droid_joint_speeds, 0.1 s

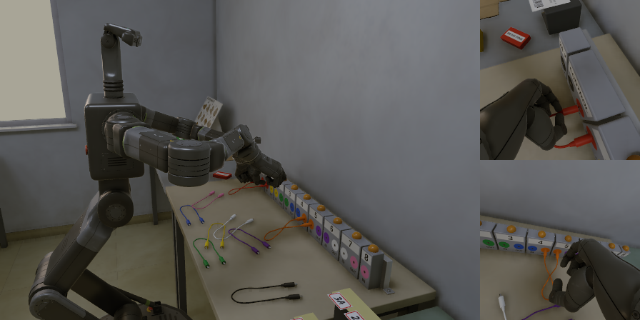R joints 90 70 -92 124 53 -64 89, 464 -258 193, 10 30 -95, 94 -34 0, 12, tips 17 28 106, 18 66 107, 7 44 74, -10 40 66, -21 39 60. L joints 67 26 -82 82 42 -89 163, 574 150 37, 44 -31 -84, 4 -93 37, 0, tips 16 -39 106, 19 -55 108, 7 -45 65, -10 -42 58, -21 -41 52. Torso joints 313. Base. Camera -6 -1337 652, 31 90 -30, 95 -32 1

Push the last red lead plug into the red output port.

[0.00, 0.00, 0.00, 0.00, 0.00, 0.00, 0.00, 0.87, 0.000, 0.000, 0.000, 0.000, 0.000, 0.000, 0.000, 0.000, 0.000, 0.000, 0.000, 0.000, 0.000, 0.000, 0.000, 0.01, -0.03, 0.01, -0.06, 0.00, 0.01, -0.03, 1.00, 0.000, 0.000, 0.000, 0.005, 0.015, -0.012, 0.000, 0.000, -0.012, 0.000, 0.000, 0.000, 0.000, 0.000, 0.000, 0.000, 0.000, 0.000, 0.00]
